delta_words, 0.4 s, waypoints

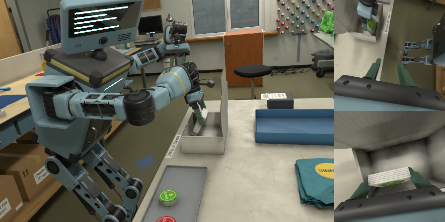R 100 473 1100, 25 97 -7, -26 0 -97, 95. L 15 314 1366, -15 86 -49, -95 0 30, 46. Base. Camera 1412, -4 36 93, 99 12 0

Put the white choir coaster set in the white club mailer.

R right 28 down 36 near 8 tipaway 0 close 4 L right 0 B500500500
